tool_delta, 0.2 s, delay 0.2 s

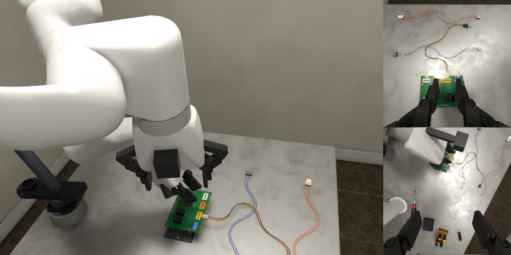R -64 402 380, -1 99 16, 100 1 -1, 89. L -64 595 526, 54 82 -17, -30 0 -96, 32. Camera 728, -6 61 79, 100 10 0

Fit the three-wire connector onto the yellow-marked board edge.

done
